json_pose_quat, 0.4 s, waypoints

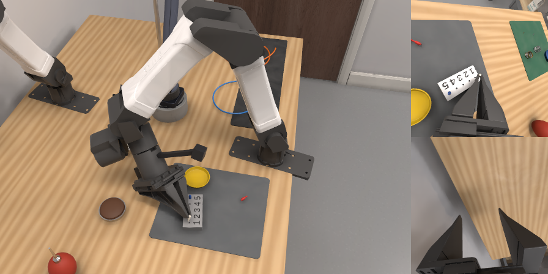R 398 -298 127, 1 3 -100, -3 100 3, 75. L 304 182 50, 39 54 -74, 91 -32 25, 5. Camera 662 368 719, -62 -25 -74, -36 93 -1
{"right": {"position": [0.398, -0.298, 0.127], "rotation": [0.003, -0.013, 1.000, 0.013], "gripper": 0.075}, "left": {"position": [0.304, 0.182, 0.050], "rotation": [0.099, -0.737, -0.573, -0.343], "gripper": 0.005}}

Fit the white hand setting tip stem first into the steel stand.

{"right": {"position": [0.399, -0.298, 0.127]}, "left": {"position": [0.304, 0.179, 0.047], "rotation": [0.153, -0.792, -0.500, -0.315], "gripper": 0.000}}
